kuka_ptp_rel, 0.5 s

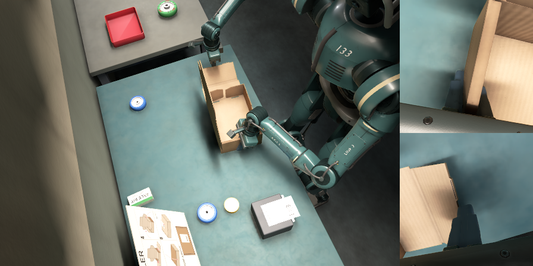R joints 45 69 -67 101 68 -77 37, 398 -385 66, -1 -5 -100, -7 -100 5, 0. L joints 33 15 -65 97 20 -88 60, 424 23 20, 32 -2 -95, -7 -100 0, 10. Torso joints 469. Base. Camera 636 627 1290, -6 -49 -87, -95 28 -10

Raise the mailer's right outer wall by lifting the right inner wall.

R: PTP_REL {A1 -1.66, A2 1.48, A3 0.82, A4 -2.39, A5 13.71, A6 8.85, A7 -8.08}
L: PTP_REL {A1 -0.04, A2 -0.03, A3 -0.06, A4 -0.03, A5 -0.10, A6 0.02, A7 0.06}
L: GRIP(8.5)
